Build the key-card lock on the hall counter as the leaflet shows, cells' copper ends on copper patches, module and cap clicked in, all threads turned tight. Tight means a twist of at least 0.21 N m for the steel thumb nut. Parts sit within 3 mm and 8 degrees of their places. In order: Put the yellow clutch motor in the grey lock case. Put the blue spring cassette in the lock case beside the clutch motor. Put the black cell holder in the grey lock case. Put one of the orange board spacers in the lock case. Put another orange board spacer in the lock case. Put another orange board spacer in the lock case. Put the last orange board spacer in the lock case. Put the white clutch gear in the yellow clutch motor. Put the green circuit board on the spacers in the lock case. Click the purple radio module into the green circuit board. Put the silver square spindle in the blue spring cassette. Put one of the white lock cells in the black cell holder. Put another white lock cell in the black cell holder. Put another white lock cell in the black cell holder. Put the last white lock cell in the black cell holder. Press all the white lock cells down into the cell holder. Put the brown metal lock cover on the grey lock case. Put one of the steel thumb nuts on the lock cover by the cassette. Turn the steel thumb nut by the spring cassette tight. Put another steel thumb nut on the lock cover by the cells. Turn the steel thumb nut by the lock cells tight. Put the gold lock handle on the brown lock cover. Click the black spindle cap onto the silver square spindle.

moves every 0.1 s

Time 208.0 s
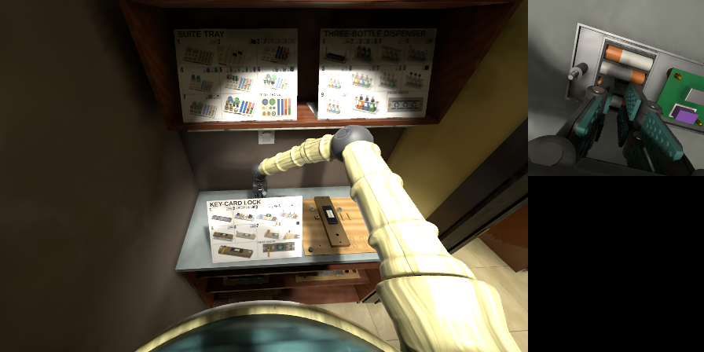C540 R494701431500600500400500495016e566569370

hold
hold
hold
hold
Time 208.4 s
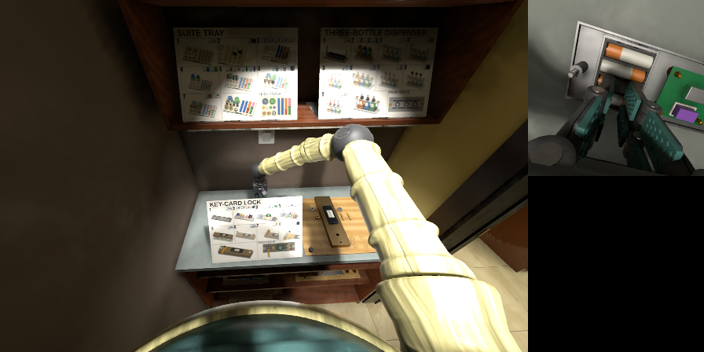C541 R494700431500600500400500495016e566568369

R500502500
R500501499
R500497496
R501494491
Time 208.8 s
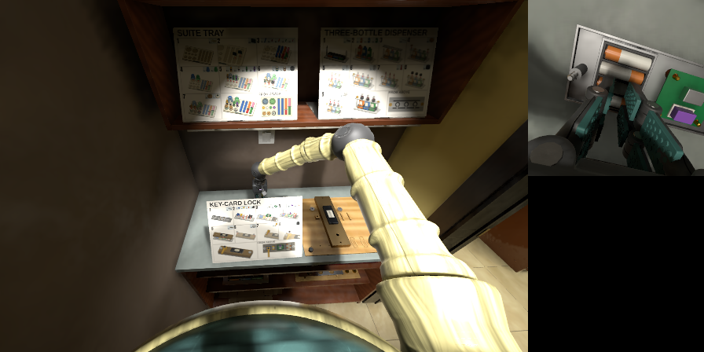C541 R494700429500600500400500495016e566567369

R501494486
R501497483e508491498
R501499482
R501500484
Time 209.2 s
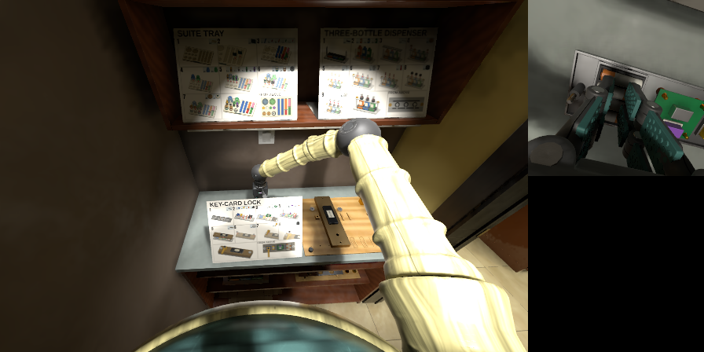C541 R495699422500600500400500495016e568563368

R500500491
hold
hold
hold
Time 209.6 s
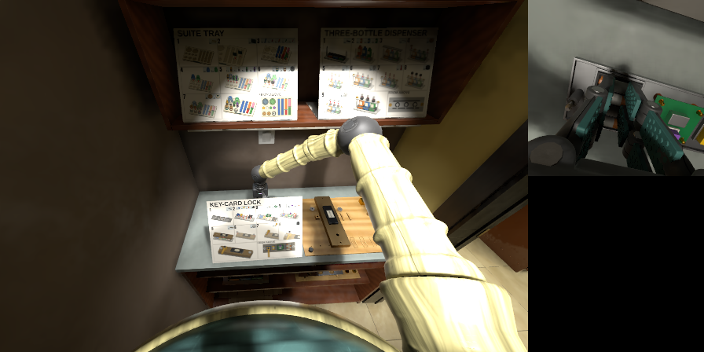C541 R495699421500600500400500495016e569562368

R500500499
R500502498
R501504498
hold
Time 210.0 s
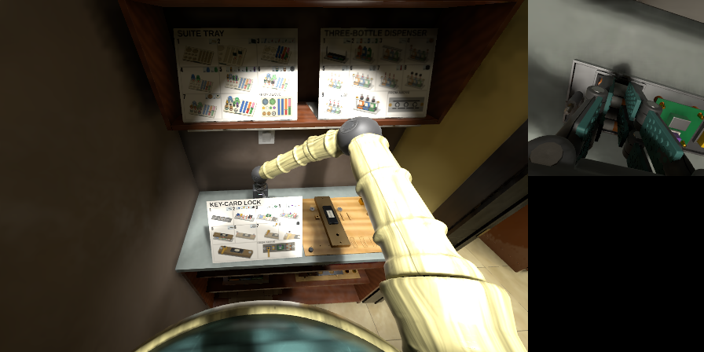C541 R495700420500600500400500495016e569562368

R500503499
R500505499
R500506499
R500508499
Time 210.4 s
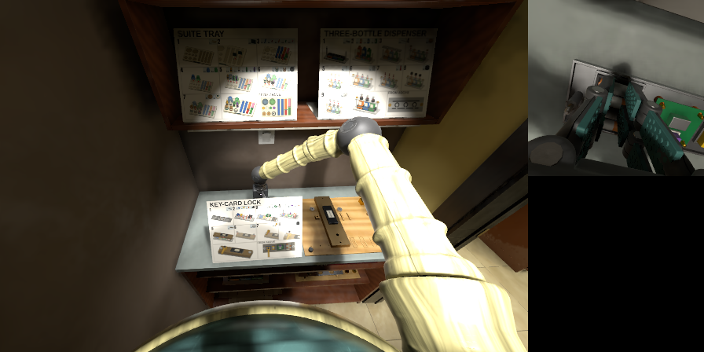C541 R495700421500600500400500495016e568562369

R500510499
R500512499
R500513499
R501514499
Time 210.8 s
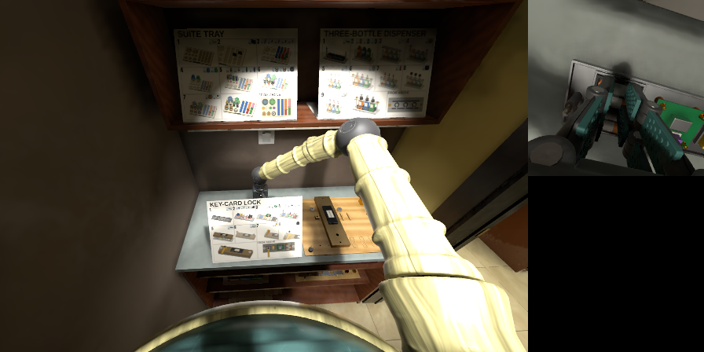C541 R495701421500600500400500495016e568563369

R501515499
R500501501
R500501500
hold
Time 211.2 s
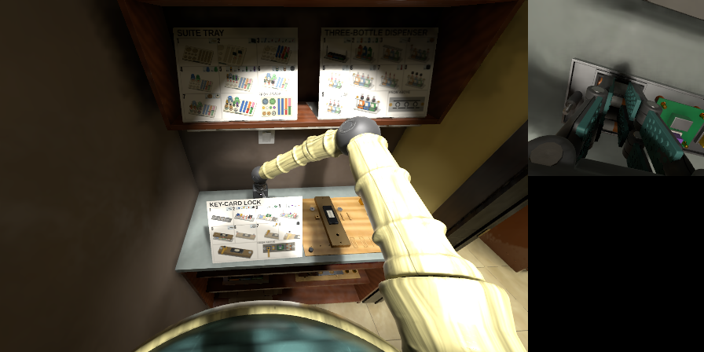C541 R495700420500600500400500495016e568562368

hold
hold
hold
R503489499
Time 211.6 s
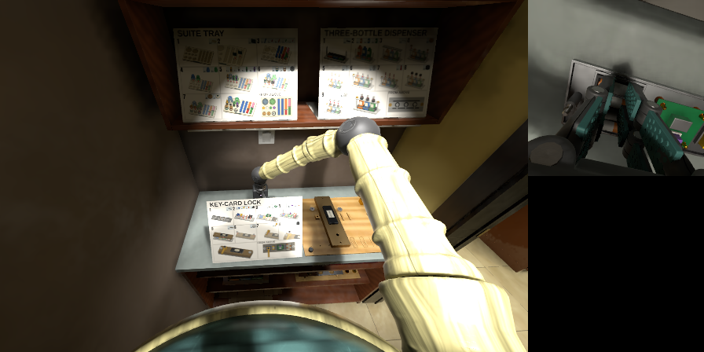C541 R495700420500600500400500495016e568562368

R508477501500499500540
R521472506500498500540e523484495
R536478509499496500540e534489493
R546487513500495500532e537495493
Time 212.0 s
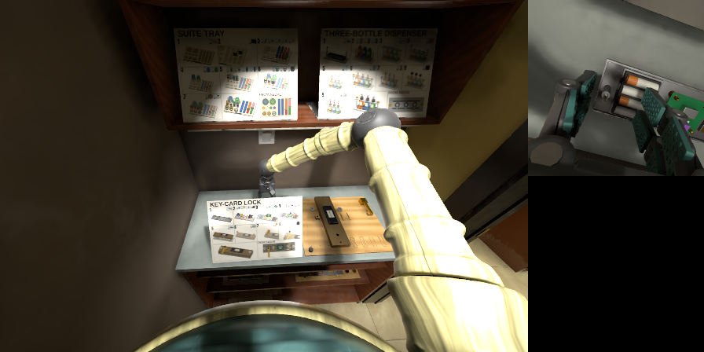C541 R506690423500600500400500490062e577556367

R551496515500495500500e537499492
R551499514500495500500e536503492
R550498512500495500500e536505491
R551498509500496500500
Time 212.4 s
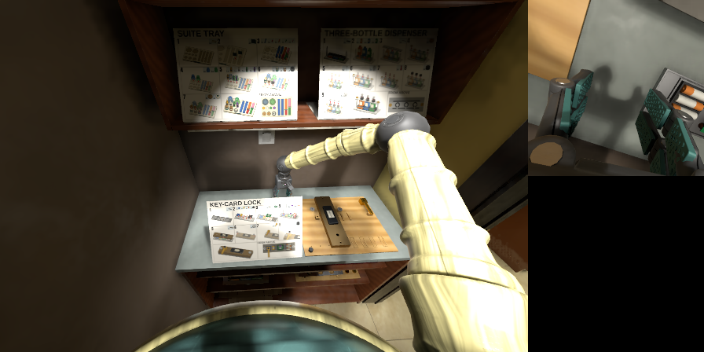C541 R529689429500600500401500483064e593556363

R553499504500497500500
R552498497e535496486
R551498491e539497483
R549498484500501499500e538494481
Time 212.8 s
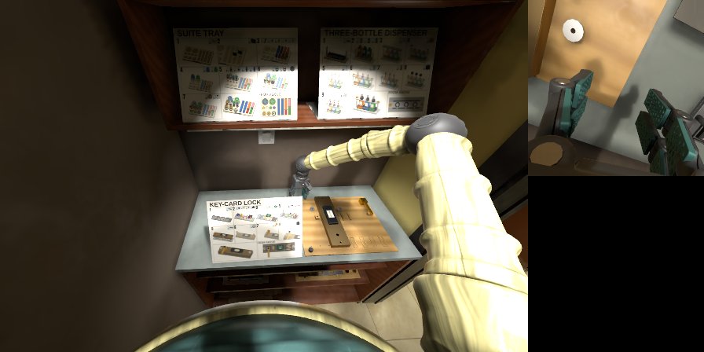C541 R552688427500600500402500481064e609555356

R547498479500503499500
R545498475499504500500
R544498472499504500500e536491476
R543498470500504500500e536491474
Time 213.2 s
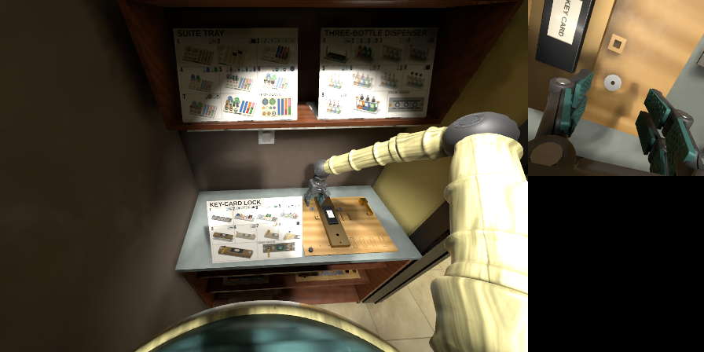C541 R572688416500600500401500487064e625551346

R543498470500505500500e536492472
R543498471499505499500e534495472
R539501473499504499500
R527508481
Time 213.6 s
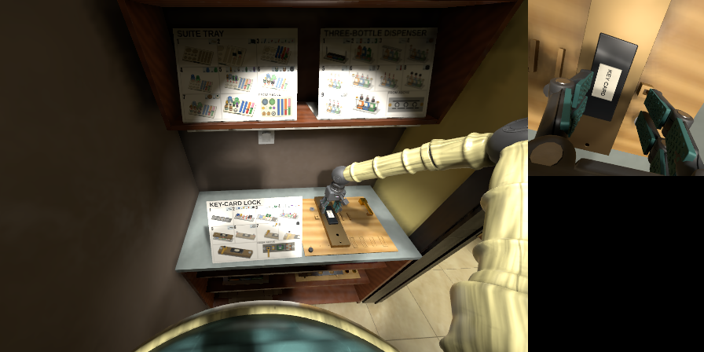C541 R589688404500600500400500493064e640548334

R515513490500501500500
R505510496
R501504499
hold
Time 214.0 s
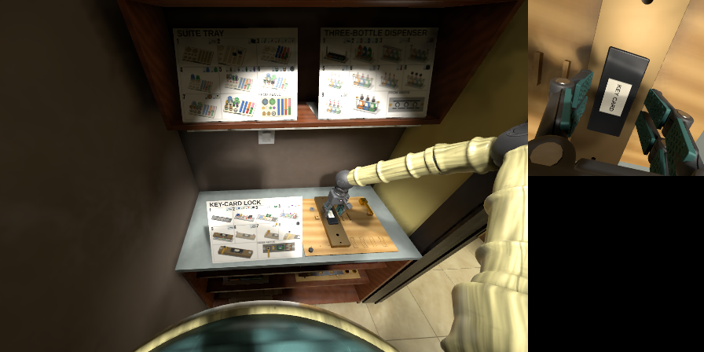C541 R592692402500600500400500494064e642550332

hold
R499506499500501499500
R500513499
R500515500
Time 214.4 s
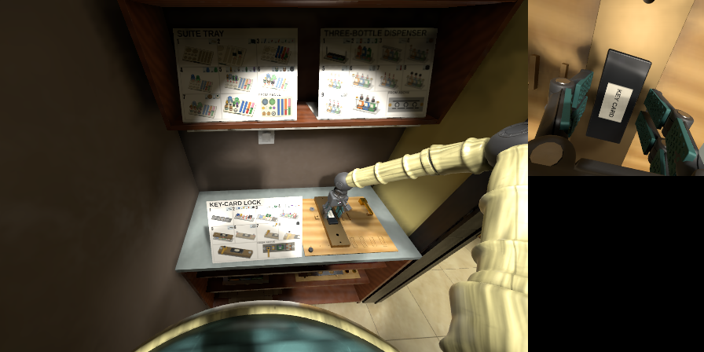C541 R592694402501600500400501494064e641551334

R500513500e499511504
R499507500e501507501
Re500501500
hold
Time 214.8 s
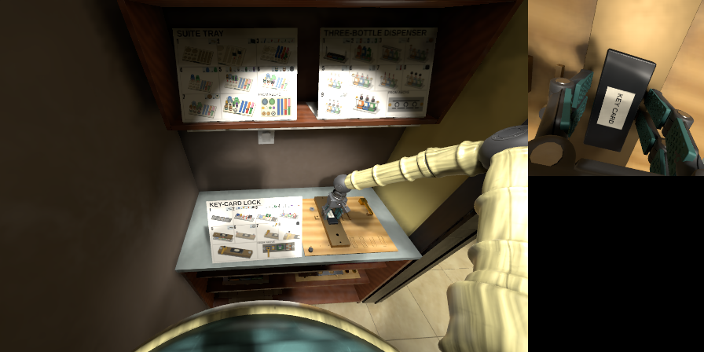C541 R592698402500600500400500494064e640553335

hold
R500500499499500500476
hold
hold
